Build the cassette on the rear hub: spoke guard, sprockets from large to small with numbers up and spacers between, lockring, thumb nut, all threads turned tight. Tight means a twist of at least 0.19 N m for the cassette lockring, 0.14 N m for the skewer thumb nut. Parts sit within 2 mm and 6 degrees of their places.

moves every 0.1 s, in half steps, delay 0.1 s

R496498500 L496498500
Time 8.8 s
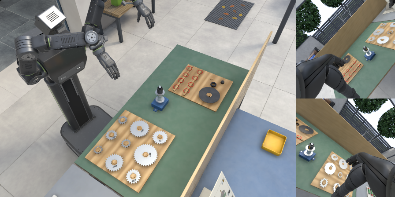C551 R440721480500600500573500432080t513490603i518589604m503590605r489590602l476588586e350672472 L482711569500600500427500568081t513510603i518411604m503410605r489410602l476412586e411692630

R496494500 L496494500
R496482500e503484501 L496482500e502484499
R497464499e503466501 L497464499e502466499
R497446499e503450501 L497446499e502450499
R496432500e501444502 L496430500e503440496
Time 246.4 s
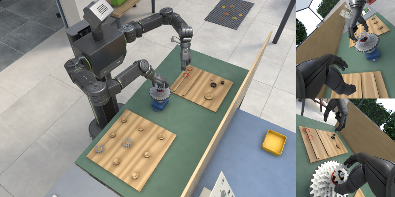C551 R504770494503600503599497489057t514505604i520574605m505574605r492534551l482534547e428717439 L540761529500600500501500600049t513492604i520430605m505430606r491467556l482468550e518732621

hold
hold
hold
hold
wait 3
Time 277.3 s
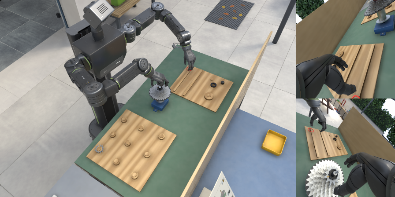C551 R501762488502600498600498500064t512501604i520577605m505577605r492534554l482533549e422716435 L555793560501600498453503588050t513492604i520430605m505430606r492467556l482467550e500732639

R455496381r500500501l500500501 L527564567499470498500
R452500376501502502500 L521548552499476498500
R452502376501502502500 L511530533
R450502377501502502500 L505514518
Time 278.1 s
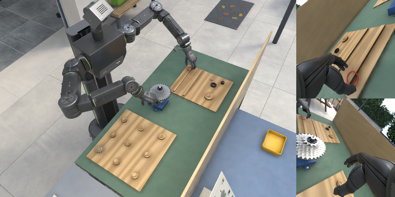C551 R488762452500600500600500498064t512501604i520577605m505577605r492534555l482533550e395722424 L559803570502600497440503580050t513492604i520430605m505430606r492467556l482467550e498732641

R485500463500502500500
R491500482
hold
hold
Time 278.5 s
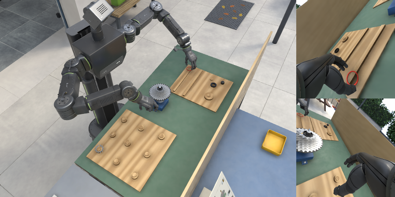C551 R486762447500600500600500497064t512501604i520577605m505577605r492534555l482533550e391723424 L559803570502600497440503580050t513492604i520430605m505430606r492467556l482467550e498732641

hold
hold
hold
L497498499
L496498497
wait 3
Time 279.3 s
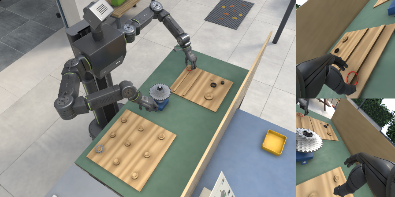C551 R486762447500600500600500497064t512501604i520577605m505577605r492534555l482533550e391723424 L559803570502600497440503580050t513492604i520430605m505430606r492467556l482467550e498732641

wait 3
L496508502
L496518502
L496526502
L496526502502500499500
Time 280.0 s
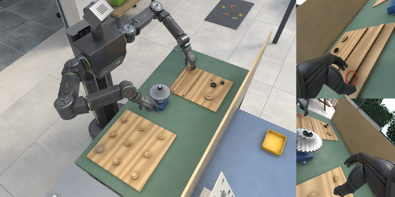C551 R486762447500600500600500497064t512501604i520577605m505577605r492534555l482533550e392723424 L559805570502600497440503580050t513492604i520430605m505430606r492467556l482467550e499732640

L496520502
hold
hold
hold
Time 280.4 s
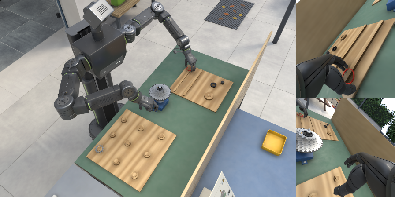C551 R486762447500600500600500497064t512501604i520577605m505577605r492534555l482533550e392723424 L559808570502600498440502580050t513492604i520430605m505430606r492467556l482467550e500733640

hold
Lt500495500i500505500m500505499
hold
Lt500495500i500505500m500505500
Lt500499500i500501500m500501500
Lt500496500i500502500m500502500r500499498l501500499
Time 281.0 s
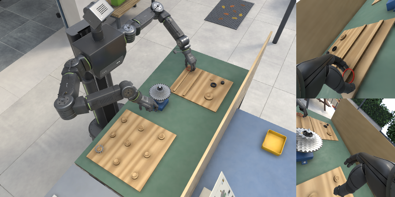C551 R486762447500600500600500497064t512501604i520577605m505577605r492534555l482533550e391723424 L559808570502600498440502580040t513487604i520435605m505435605r492467556l482467550e500733640

Lt499500500i500501500m500501500r500499500l501500500
Lt500496500i500502500m500502500r500500499l500500499
Li500502500r500500498l500500498
Lt500495500i500503500m500503500
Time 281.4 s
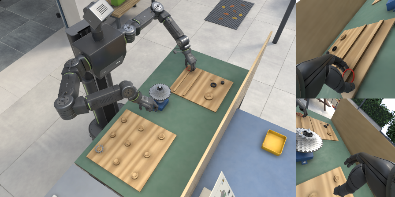C551 R486762447500600500600500497064t512501604i520577605m505577605r492534555l482533550e392723424 L559808570502600498440502580038t513486605i520436605m505435605r492466554l482467549e500733640

Lr500500498l500500498
Lt500495499m500504499r500499498l500499498
Lt500496499m500503499
L497492499t500497499m500502499
L497480499l500500501
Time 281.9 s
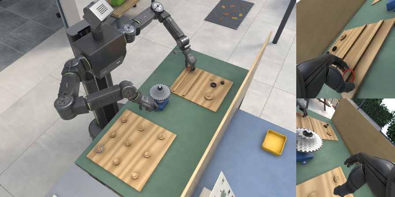C551 R486762447500600500600500497064t512501604i520577605m505577605r492534555l482533550e392723424 L559808570502600498440502580037t513486604i520437605m505436605r492465551l482466546e500733640

L497468499t501495500
L496462500m500502500
L496466502l501500499
Lm500503500
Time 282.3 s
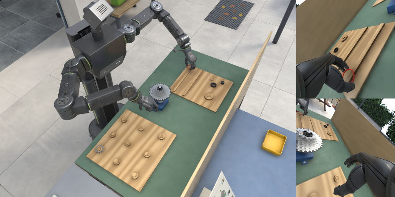C551 R486762447500600500600500497064t512501604i520577605m505577605r492534555l482533550e392723424 L559803570502600498440503580037t513486605i520437606m505436605r492465551l482466547e498732641

L498488501
R497498499 Lt500496499m500502499
Lt500497500l500500501
L497498499t500498500i500501500m500501500r500501501
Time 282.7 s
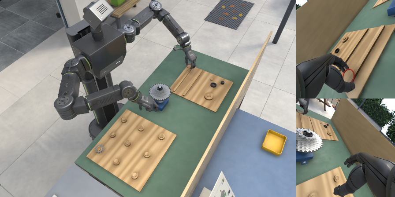C551 R486762447500600500600500497064t512501604i520577605m505577605r492534555l482533550e391723424 L559802570502600498440502580037t513486605i520437606m505436605r492465551l482466546e498732641

Lt500496500i500502500m500502500
L492494493500502500500t500494499
L486488482500506500500m500503499
L473476467500512500500t500496499
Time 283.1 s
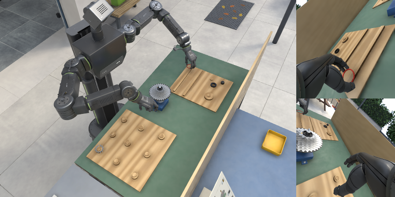C551 R486762447500600500600500497064t512501604i520577605m505577605r492534555l482533550e391723424 L558801569502600498441502581037t513486605i520437606m505436605r492466552l482466547e498732641

L462464450500520500500t500497500m500502500
L447452431501526502500t500497500
L437442416501532502500t500496500
L429438406501536502500
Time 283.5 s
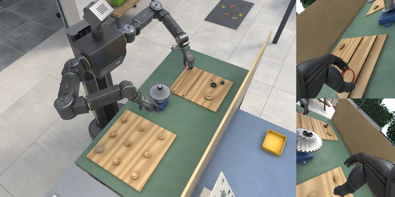C551 R486762447500600500600500497064t512501604i520577605m505577605r492534555l482533550e391723424 L551795560501600499452502587037t513486605i520437606m505436606r492466552l482466547e499732640

L425434402501540502500t500497499r500500501
L424434400501540502500l500501501
L424432400501540502500t500498500i499501500
L424432400499540503500r500500501
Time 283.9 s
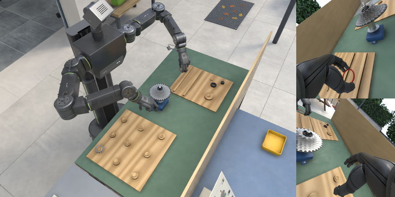C551 R486762447500600500600500497064t512501604i520577605m505577605r492534555l482533550e391723424 L540785544500600499471501596037t513487604i520437606m505436606r492466553l482467548e505733635

L424432400499540503500t500496500
L424432400498540501500i500502499
Re503500501 L423432398500540500500e567496417
L422432401501540502500t500497500i500501500e566490408
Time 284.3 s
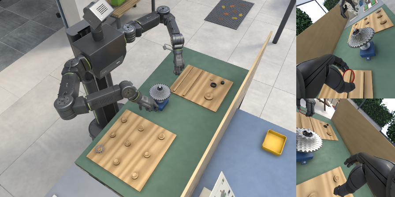C551 R486762447500600500600500497064t512501604i520577605m505577605r492534555l482533550e391723424 L528774528499600499493501600037t513487605i520437605m505437606r492466554l482467548e515734625

L422432401501540502500t500495499e564484395
L424436400501540502500t500494499i500502500m500502499r500500499e560480391
L425444402500538500500t500495499l500499499
L427458405498530501500t500496500
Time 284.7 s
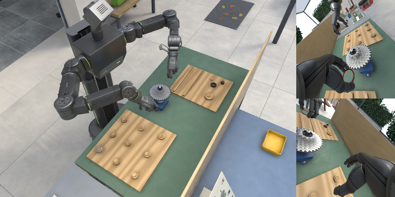C551 R486762447500600500600500497064t512501604i520577605m505577605r492534555l482533550e391723424 L517764512499600500514500599037t513486604i520437606m505436605r492466553l482467548e525731608

L430478411
L436496419498510501500t500495500r500499499
L444512430m500503499
L457522446
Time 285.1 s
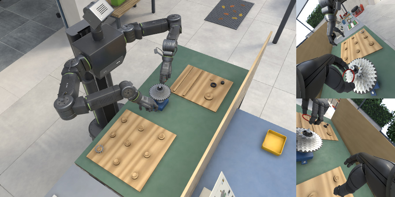C551 R486762447500600500600500497064t512501604i520577605m505577605r492534555l482533550e391723424 L506763497498600501523500597037t513486605i520437606m505437605r492465552l482466547e530729593

L470532466t500496500m500502500
L484538483
L493540495t500497500e501510493
L496534500i500501500r500501501l501501501
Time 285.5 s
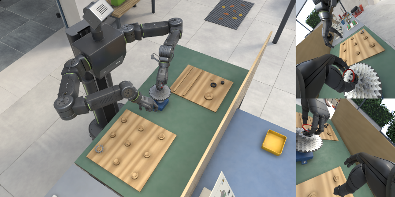C551 R486762447500600500600500497064t512501604i520577605m505577605r492534555l482533550e391723424 L503768494498600500523500597037t513486605i520437606m505436605r492465552l482466547e531731588

hold
L498510501t500498500
Lm500501500r500500501
Ll500500501
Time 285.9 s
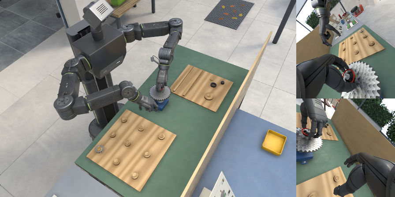C551 R486762447500600500600500497064t512501604i520577605m505577605r492534555l482533550e391722424 L503771494498600500523501597038t513487605i520437606m505436606r492466553l482467548e531732588

hold
Lt500498499r500500501
hold
hold
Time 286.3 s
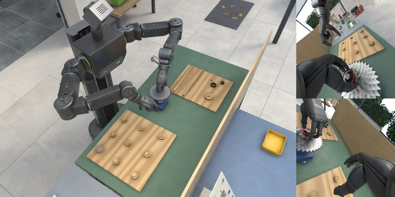C551 R486762447500600500600500497064t512501604i520577605m505577605r492534555l482533550e391723424 L503771494498600500523501597038t513487605i520437606m505436606r492466554l482467549e531732588

L499500503t500495499m500502499
Lt500493499i500502499m500503499r500500499l500500499
Lr500500498l500500498
Li499503500
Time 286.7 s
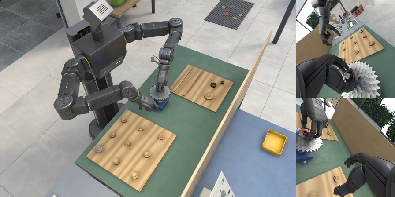C551 R486762447500600500600500497064t512501604i520577605m505577605r492534555l482533550e391722424 L503771494498600500523501597037t513486604i520437605m505436605r492466553l482467548e531732588

Lt501495500r500499498l500499498
hold
hold
Li500502499
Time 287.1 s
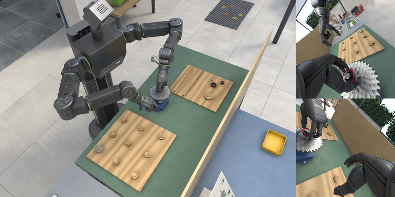C551 R486762447500600500600500497064t512501604i520577605m505577605r492534555l482533550e391722424 L503771494498600500523501597037t513486605i520437606m505436605r492465551l482466546e531732588

Lt500496500m500502500
Lt500497500i500501500r499500501l500500501
Lt500495499i500502500
Lt500494499
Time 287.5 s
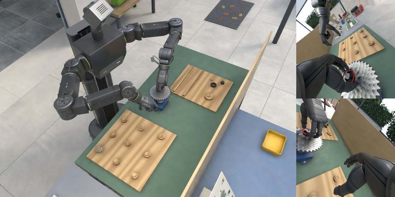C551 R486762447500600500600500497064t512501604i520577605m505577605r492534555l482533550e391722424 L503771494498600500523501597037t513486605i520437606m505436606r491465552l482466547e531732588

Lt500495499
Lt499496500
Lt499497500
Li500502500
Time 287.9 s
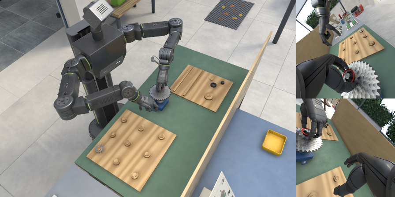C551 R486762447500600500600500497064t512501604i520577605m505577605r492534555l482533550e391722424 L503771494498600500523501597037t513486605i520437605m505436606r491465552l482466547e531732588

L497500504496500497500t500497500i500501500
L496500505493500495500r500501501l501501501
L496502505t501497500
hold
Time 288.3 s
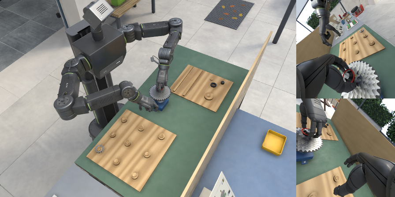C551 R486762447500600500600500497064t512501604i520577605m505577605r492534555l482533550e391723424 L503771494500600497523503597037t513487605i520437606m505436606r491466553l482467548e530732589

L496502502t500498500
L498502501r500500501l500500501
Lm500501500
hold
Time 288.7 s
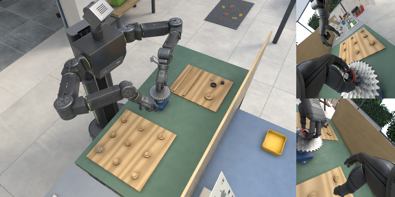C551 R486762447500600500600500497064t512501604i520577605m505577605r492534555l482533550e391723424 L503771494500600497523503597038t513487605i520437606m505437606r491466554l482467549e530732590

hold
Lt500498500
Lt500499500i500501500m500501500
Lt500501500i500499500m500499500
Lt500502500i500498500m500498500
Lt500502500i500497500m500498500
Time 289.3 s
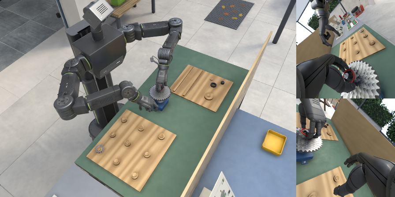C551 R486762447500600500600500497064t512501604i520577605m505577605r492534555l482533550e391723424 L503771495500600497523503597039t513488605i520436606m505436606r491466554l482467549e530732590

Lt500503500i500496500m500496500
Lt500504500i500494500m500495500r500500501
Lt500502500i500496500l500500501
hold
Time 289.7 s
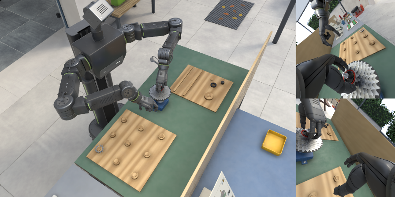C551 R486762447500600500600500497064t512501604i520577605m505577605r492534555l482533550e391723424 L503771495500600497523503597048t513491605i520431606m505431606r491466555l482467549e530732590

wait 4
L498494501
L498488501
L498482501
L498480501
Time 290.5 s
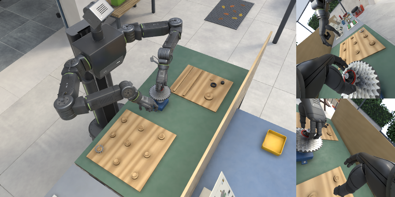C551 R486762447500600500600500497064t512501604i520577605m505577605r492534555l482533550e391722424 L503771494500600497523503597049t513491605i520430606m505430606r491466555l482467550e530732590

L498484501m500500499
hold
hold
hold
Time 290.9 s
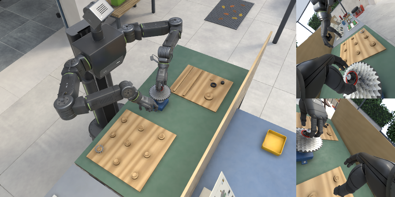C551 R486762447500600500600500497064t512501604i520577605m505577605r492534555l482533550e391723424 L503768494500600497523503597049t513491605i520430606m505430605r491466555l482467550e530731589

hold
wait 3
R486506496500504500500t500503500i500499500m500499500 L496484502
R472514490500508500500t500505500i500497500m500498499r500500498l500500498 L500470504
R450526479500512500500t500502500i500499500m500499500r500501500l501500500 L512458514500496500500
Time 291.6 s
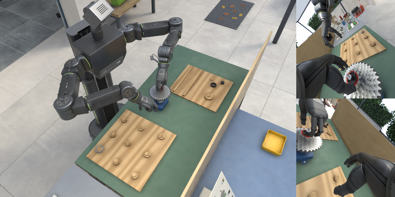C551 R485763447500600500600500496060t512503604i520576605m505576605r492534555l482533550e390723423 L503767495500600497523503597049t513491605i520430606m505430605r491466555l482467550e530731589

R432536471500518500500i500499500m500499500r500500501l500500501 L528454531502494499500
R413546460500524500500l500500501 L553464553502490499500
R401554455500528500500e398524505 L574480574502486499500
R395558452500530500500e390526511 L590492588503484501500
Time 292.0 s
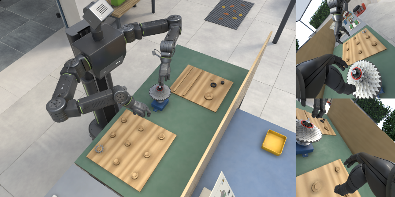C551 R471770440501600500598499482059t512504604i520575605m505576605r492534556l482533550e377727423 L512761503501600497517503598049t513491605i520430606m505430605r491466555l482467550e529729597

R390560452500532500500e385526518 L597500596503482501500
R389562450500532500500 L599500597503482501500
R387564449500532500500 L598500595503482501500
R389562448500532500500 L591502590504484498500
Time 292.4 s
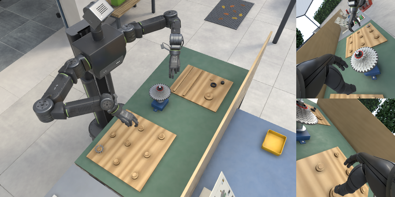C551 R456779432501600500594499467059t512504604i520575605m505576605r492534556l482533550e359731427 L526761516500600498509502600049t513491605i520430606m505430605r491466555l482467550e523731612

R389562448500532500500 L582502581504486498500
R389562448498532501500 L567502566504488498500
R389562448498532501500 L551500548
R387562449498532501500 L529500530502494499500
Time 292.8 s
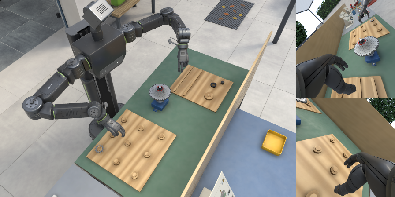C551 R439789424502600499587498451059t512504604i520575605m505576605r492534556l482533550e342734435 L538761527501600499502501600049t513491605i520430606m505430605r491466555l482467550e519731620

R389560448500532500500
R395558452500530500500 L504498507
R407552457500528500500
R426540467498522501500e462502539
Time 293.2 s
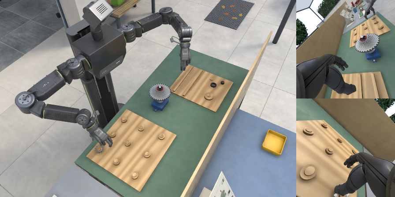C551 R422798416502600499578498437059t512504604i520575605m505576605r492534556l482533550e331734443 L540761529501600500501500600049t513491605i520430606m505430605r491466555l482467550e518731621

R444530476498516501500
R465518485
R480508492500506500500
hold
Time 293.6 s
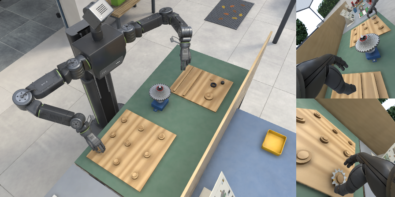C551 R415802413502600499573498432059t512504604i520575605m505576605r492534556l482533550e328735447 L540761529501600500500500600049t513491605i520430606m505430605r491466555l482467550e518732621

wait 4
R501498502
R502498504
hold
hold
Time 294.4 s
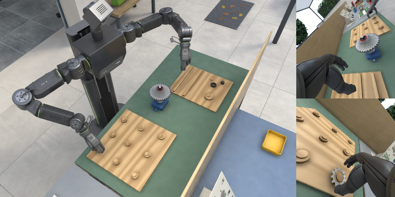C551 R415802413502600499573498431059t512504604i520575605m505576605r492534556l482533550e328735447 L540761529501600500501500600049t513491605i520430606m505430605r491466555l482467550e518732621

hold
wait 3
R498510501
R498520501
R498528501
